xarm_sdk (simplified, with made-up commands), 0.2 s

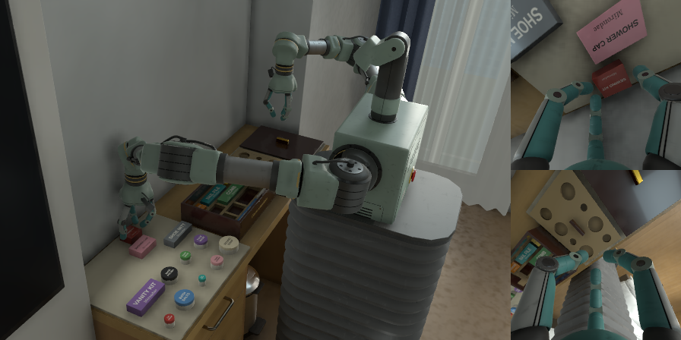R 419 -338 227, 0 0 -100, -94 -34 0, 26, tips 0 -21 147, 18 10 147, -18 10 147. L 629 206 48, 5 0 -100, 0 100 0, 46, tips 0 65 147, 12 -6 147, -11 -7 147. Base. Camera -150 1165 985, 34 -78 -52, -90 -42 5
right.set_servo_cartesian([419.2, -337.7, 227.4, -179.7, 0.0, -70.0])
right.set_gripper_position(155)
right.move_thumb(0.0, -21.3, 146.7)
right.move_index(18.1, 10.3, 146.8)
right.move_middle(-18.0, 10.3, 146.8)
left.set_servo_cartesian([628.8, 206.2, 47.8, -179.9, 3.0, 179.9])
left.set_gripper_position(273)
left.move_thumb(0.0, 65.5, 146.8)
left.move_index(12.1, -6.4, 146.8)
left.move_middle(-11.5, -6.9, 147.1)
base.move(0.0, 0.0, 0.0)

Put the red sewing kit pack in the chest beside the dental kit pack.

right.set_gripper_position(157)
right.move_thumb(0.0, -21.8, 146.9)
right.move_index(18.4, 10.3, 146.9)
right.move_middle(-18.4, 10.4, 146.9)
left.set_servo_cartesian([629.3, 206.5, 36.3, -179.9, 2.9, 180.0])
left.set_gripper_position(275)
left.move_thumb(0.0, 65.2, 146.7)
left.move_index(12.2, -6.3, 146.7)
left.move_middle(-11.5, -7.0, 147.1)
